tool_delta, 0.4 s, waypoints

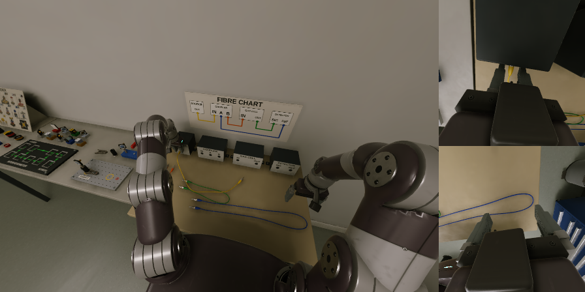R 337 592 268, 0 100 0, 97 0 -24, 94. L -249 661 624, 5 98 20, 97 0 -24, 30. Base. Camera 1605, 0 71 71, 100 0 0

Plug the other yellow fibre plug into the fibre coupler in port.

R500500500 L486560465498501508500 B500500500
